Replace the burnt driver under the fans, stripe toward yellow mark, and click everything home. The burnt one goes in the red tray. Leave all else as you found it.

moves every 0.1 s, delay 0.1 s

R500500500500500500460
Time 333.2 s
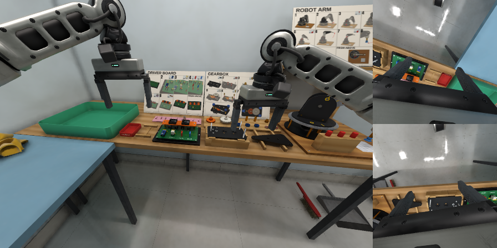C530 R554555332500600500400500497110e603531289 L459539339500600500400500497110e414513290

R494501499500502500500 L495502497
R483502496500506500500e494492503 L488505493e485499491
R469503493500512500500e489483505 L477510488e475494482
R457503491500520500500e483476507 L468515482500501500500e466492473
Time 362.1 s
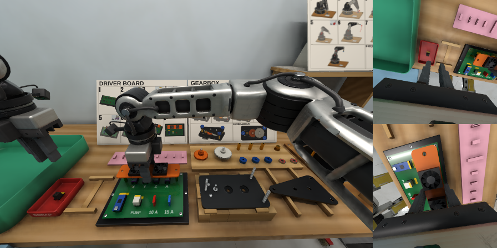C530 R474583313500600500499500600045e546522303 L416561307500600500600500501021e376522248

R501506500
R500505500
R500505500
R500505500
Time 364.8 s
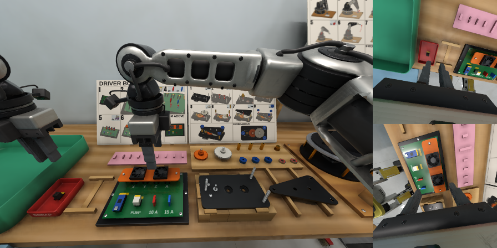C530 R482561310500600500499500600070e553512300 L416561307500600500600500501021e376522248

hold
R500500500
hold
hold
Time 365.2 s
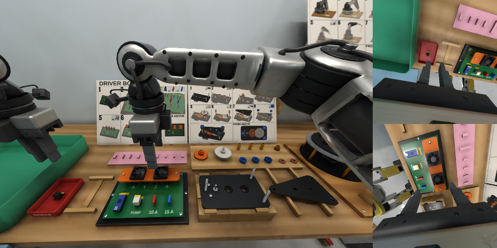C530 R482561310500600499499501600070e553512300 L416561307500600500600500501021e376522248

hold
hold
hold
hold
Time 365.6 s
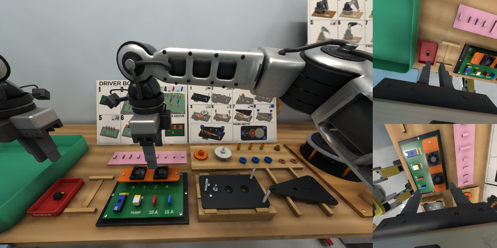C530 R482561310500600499499501600070e553512300 L416561307500600500600500501021e376522248

done
